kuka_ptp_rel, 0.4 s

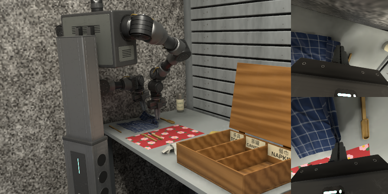R joints 71 4 -124 82 -45 -22 103, 467 -54 63, 15 8 -99, 89 -44 10, 3. L joints 19 -9 -16 74 26 -81 55, 564 120 78, 22 -5 -97, 88 -43 22, 2. Torso joints 945. Base. Camera -1254 -1230 639, 79 58 -21, 58 -81 -6

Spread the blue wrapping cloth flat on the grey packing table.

R: PTP_REL {A1 -1.57, A2 -0.28, A3 -1.15, A4 -6.70, A5 3.12, A6 3.46, A7 -4.73}
R: GRIP(1.5)
L: PTP_REL {A1 4.07, A2 -0.69, A3 1.62, A4 -10.65, A5 -9.71, A6 5.48, A7 8.94}
L: GRIP(0.0)
SET_torso({t1 1.2})
